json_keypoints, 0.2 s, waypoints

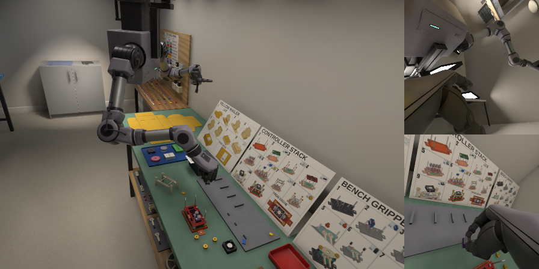R 484 -458 118, 5 0 -100, 99 -13 5, 0, tips 13 36 124, 21 56 125, 5 43 67, -12 41 59, -27 38 54. L 358 107 416, 74 -64 18, 66 65 -39, 96, tips 15 12 123, 26 -105 124, 5 -106 125, -16 -106 122, -40 -102 103. Base. Camera 535 -1269 727, -10 89 -44, 99 15 7
{"right": {"points": [478.6, -458.2, 237.6, 474.2, -457.0, 117.2, 494.0, -459.7, 118.1], "thumb": [12.6, 35.8, 123.7], "index": [21.2, 55.8, 125.2], "middle": [5.0, 43.4, 67.0], "ring": [-11.5, 40.9, 58.7], "little": [-27.2, 37.7, 54.2]}, "left": {"points": [269.2, 184.4, 394.3, 396.4, 144.6, 393.6, 320.3, 69.6, 438.7], "thumb": [15.1, 12.0, 123.1], "index": [25.9, -105.5, 124.4], "middle": [5.0, -106.2, 125.3], "ring": [-16.1, -106.3, 121.7], "little": [-39.7, -102.1, 103.2]}, "base": [0.0, 0.0, 0.000]}

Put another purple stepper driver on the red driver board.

{"right": {"points": [461.4, -511.6, 259.6, 456.7, -510.2, 139.2, 476.6, -509.1, 140.1], "thumb": [17.8, 54.4, 117.0], "index": [19.3, 37.2, 116.6], "middle": [5.0, 43.3, 64.8], "ring": [-11.5, 41.2, 56.8], "little": [-27.1, 38.7, 52.6]}, "left": {"points": [269.2, 184.2, 394.2, 396.4, 144.6, 393.6, 320.4, 69.5, 438.7], "thumb": [15.0, 12.0, 123.1], "index": [25.9, -105.4, 124.4]}, "base": [0.0, 0.1, 0.000]}
